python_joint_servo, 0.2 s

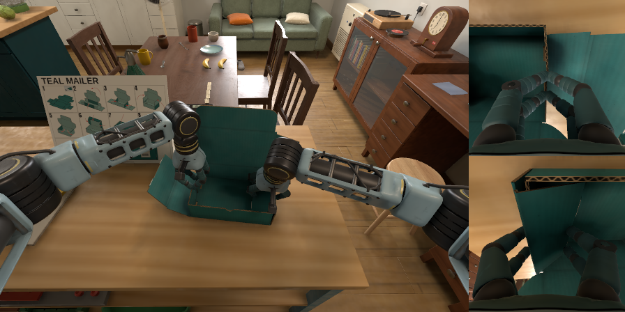R joints 62 35 -78 105 50 -84 -16, 491 -96 61, 31 1 -95, 9 99 4, 54, tips 19 -33 131, 19 37 131, -19 36 131, -19 -34 131. L joints 73 28 -81 81 78 -90 -45, 510 121 75, -6 0 -100, 12 99 -1, 0, tips 18 6 130, 19 -3 129, -19 -6 129, -19 3 130. Torso joints 733. Base. Head 0 47. Camera 127 -1 594, 68 0 -73, 0 -100 0
right.servo_j([1.080, 0.610, -1.362, 1.840, 0.879, -1.464, -0.276])
right.gripper.move(0.054)
right.move_thumb(0.019, -0.033, 0.131)
right.move_index(0.019, 0.037, 0.131)
right.move_middle(-0.019, 0.036, 0.131)
right.move_ring(-0.019, -0.034, 0.131)
left.servo_j([1.276, 0.496, -1.421, 1.411, 1.359, -1.571, -0.791])
left.gripper.move(0.000)
left.move_thumb(0.018, 0.006, 0.130)
left.move_index(0.019, -0.003, 0.129)
left.move_middle(-0.019, -0.006, 0.129)
left.move_ring(-0.019, 0.003, 0.130)
torso.move(0.733)
base.move(0.000, 0.000, 0.000)
head.move(0.002, 0.819)

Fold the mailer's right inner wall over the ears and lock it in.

right.servo_j([1.061, 0.618, -1.438, 1.911, 0.659, -1.460, -0.171])
right.gripper.move(0.051)
right.move_thumb(0.019, -0.029, 0.131)
right.move_index(0.019, 0.038, 0.131)
right.move_middle(-0.019, 0.031, 0.131)
right.move_ring(-0.019, -0.029, 0.131)
left.servo_j([1.259, 0.484, -1.433, 1.381, 1.353, -1.556, -0.803])
left.move_thumb(0.019, 0.003, 0.129)
left.move_index(0.019, 0.002, 0.127)
left.move_middle(-0.019, 0.000, 0.127)
left.move_ring(-0.019, -0.002, 0.128)
torso.move(0.732)
